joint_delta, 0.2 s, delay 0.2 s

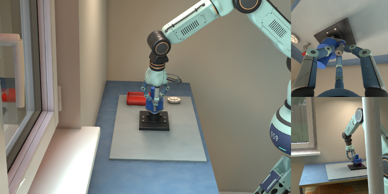R joints 12 32 84 -16 57 -17, 518 -180 127, -7 -25 -97, 96 23 -13, 26, tips 0 -22 147, 18 11 146, -18 9 147. Torso joints 241. Base. Camera 1174 1484 781, -33 -88 -34, -94 34 3

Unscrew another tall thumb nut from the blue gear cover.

R519566376565647844478t500505499i496497500m505498500 B500500500
